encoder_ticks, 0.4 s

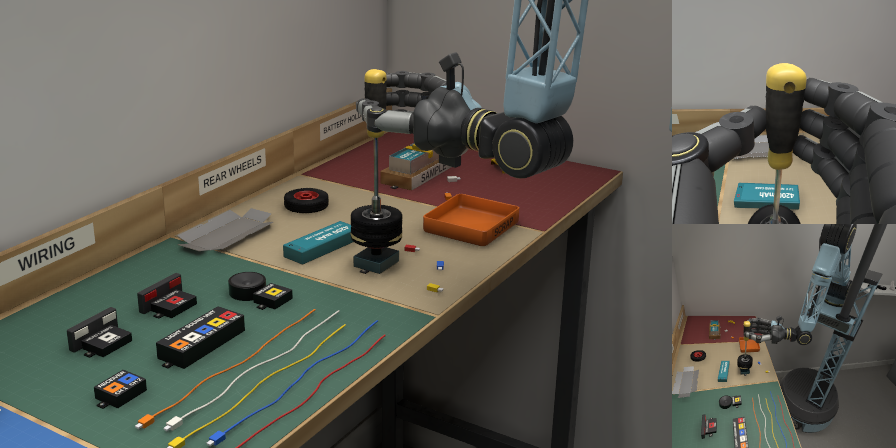R joints -91 48 -1 128 51 -87 87, 280 645 272, 78 63 1, 63 -78 2, 26, tips 0 -26 175, 30 22 177, 0 23 178, -30 19 177. Torso joints 637. Base. Camera -1209 875 712, 92 -10 -39, -11 -99 -2
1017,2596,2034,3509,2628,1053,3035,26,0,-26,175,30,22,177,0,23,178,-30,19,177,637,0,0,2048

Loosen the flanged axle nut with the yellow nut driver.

1023,2596,2025,3527,2582,1047,3054,11,0,-1,164,30,9,173,0,9,173,-30,5,172,637,0,0,2048
